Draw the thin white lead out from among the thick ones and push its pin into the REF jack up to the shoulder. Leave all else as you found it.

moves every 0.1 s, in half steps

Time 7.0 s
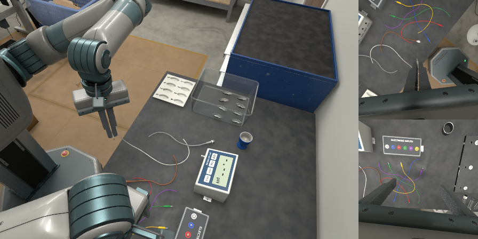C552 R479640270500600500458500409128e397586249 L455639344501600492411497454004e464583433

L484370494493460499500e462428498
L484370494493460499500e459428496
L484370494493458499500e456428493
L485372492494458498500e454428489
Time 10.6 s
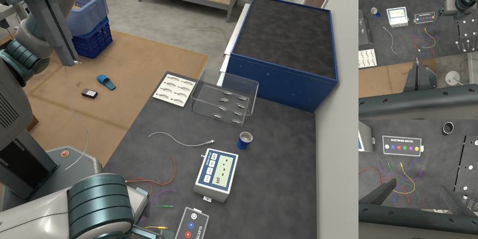C552 R479640270500600500458500409128e397585249 L448572341515598486465492407004e436546426

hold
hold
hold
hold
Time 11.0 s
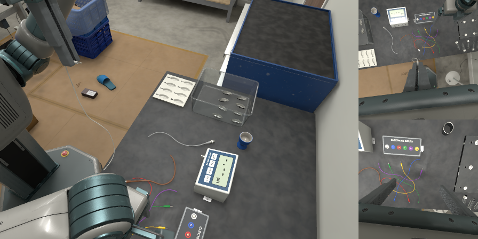C552 R479640270500600500458500409128e397585249 L448572341515598486465492407004e436546426

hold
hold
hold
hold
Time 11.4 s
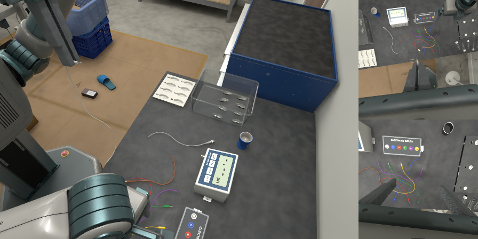C552 R479640270500600500458500409128e397585249 L448572341515598486465492407004e436546426

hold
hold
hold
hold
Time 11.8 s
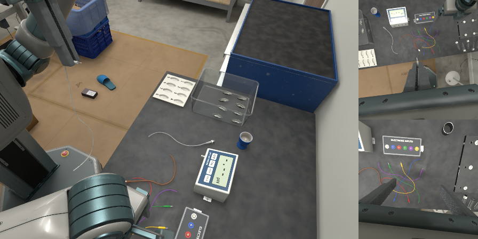C552 R479640270500600500458500409128e397585249 L448572341515598486465492407004e436546426

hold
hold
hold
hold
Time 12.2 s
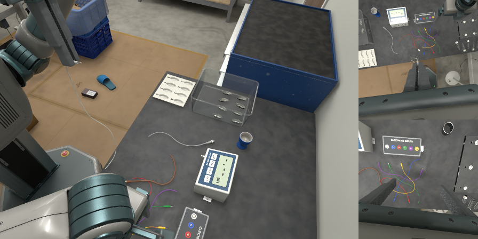C552 R479640270500600500458500409128e397585249 L448572341515598486465492407004e436546426

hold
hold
L510504498
L527508494502500501500
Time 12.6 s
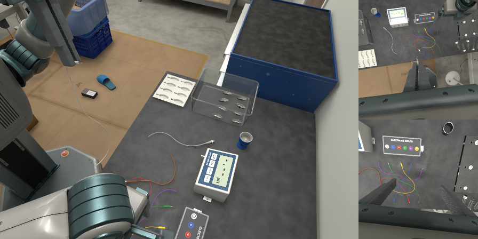C552 R479640270500600500458500409128e397585249 L449573340515598486465492407004e436546426

L553520488503500503500
L577532482503500503500e529526467
L593552478505500504500e539534465
L599568478505500504500e544542464
